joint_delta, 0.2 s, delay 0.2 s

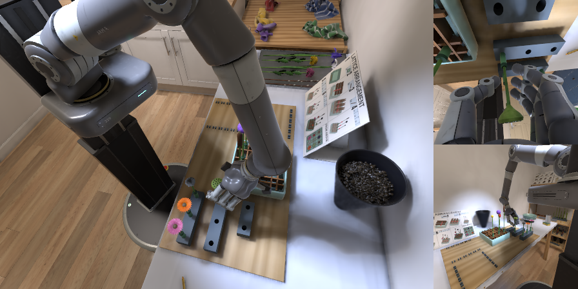R joints -18 60 -4 98 -22 61 78, 456 63 146, -45 -27 -85, 31 -94 14, 21, tips 0 -23 175, 30 21 178, 0 21 178, -30 22 178. Torso joints 928. Base. Camera 682 -148 835, -42 42 -80, 79 60 -10

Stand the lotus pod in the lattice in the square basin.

R500500500500500501500490t500505501i500496500m500495500r500494500 B500500500
